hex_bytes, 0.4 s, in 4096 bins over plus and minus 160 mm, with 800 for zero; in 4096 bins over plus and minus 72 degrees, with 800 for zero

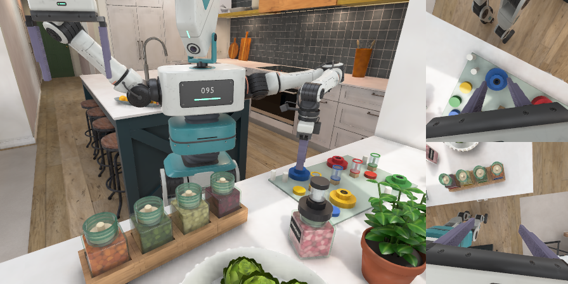R -332 91 645, 0 100 0, -97 0 -26, 128. L 321 435 833, 0 100 0, 42 0 91, 58. Base. Camera 500, 0 39 92, 100 0 0

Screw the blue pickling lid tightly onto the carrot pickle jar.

8008008008008008000007F58049098008008008CA800800800
